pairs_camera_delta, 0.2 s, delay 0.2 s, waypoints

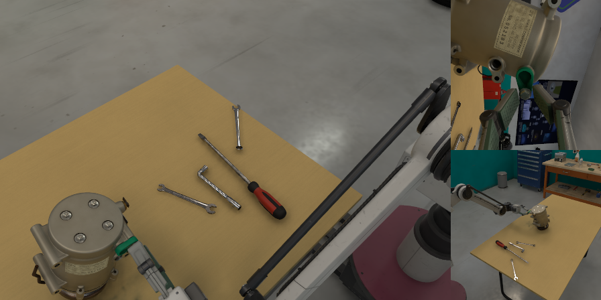R -154 182 706, -62 -68 40, -11 -43 -90, 22. Camera 1580, 1 -65 -76

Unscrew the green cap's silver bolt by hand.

position x=-1 y=+0 z=+1 rotation rx=-1.6 ry=-1.9 rz=+1.2 grip=-14
